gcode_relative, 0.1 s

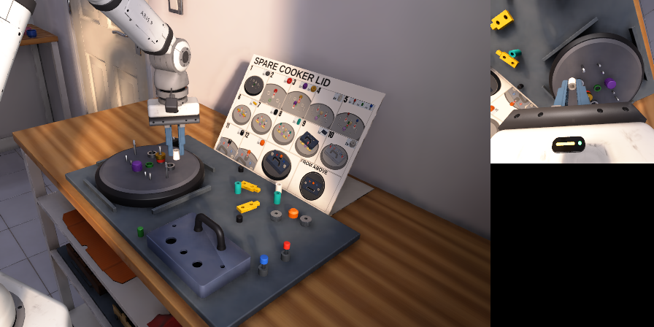R 590 5 113, 0 0 -100, -64 77 0, 14. Base. Camera -113 -517 557, 79 38 -48, 45 -89 3

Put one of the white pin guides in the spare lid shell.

G91 G1 X1.7 Y5.6 Z-5.8 A0.1 B0.0 C0.5 S0.4
